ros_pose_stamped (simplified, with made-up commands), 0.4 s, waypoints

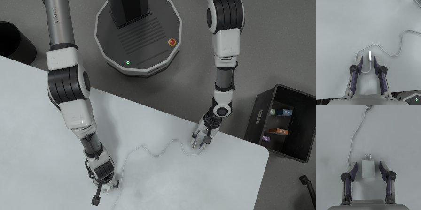R 747 -459 21, 35 -25 -90, -59 -81 0, 60. L 759 -56 20, 44 -53 -73, -77 -64 0, 31. Camera 663 -208 1108, -11 7 -99, 44 90 1
right_pose: {position: {x: 0.7467, y: -0.4585, z: 0.0214}, orientation: {x: 0.927, y: -0.305, z: 0.210, w: 0.067}}
right_gripper: {position: 0.0598}
left_pose: {position: {x: 0.7585, y: -0.0564, z: 0.0197}, orientation: {x: 0.840, y: -0.397, z: 0.334, w: 0.159}}
left_gripper: {position: 0.0307}

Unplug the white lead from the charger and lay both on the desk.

right_pose: {position: {x: 0.7457, y: -0.4582, z: 0.0256}, orientation: {x: 0.926, y: -0.305, z: 0.210, w: 0.066}}
right_gripper: {position: 0.0618}
left_pose: {position: {x: 0.7572, y: -0.0557, z: 0.0254}, orientation: {x: 0.840, y: -0.397, z: 0.335, w: 0.159}}
left_gripper: {position: 0.0340}
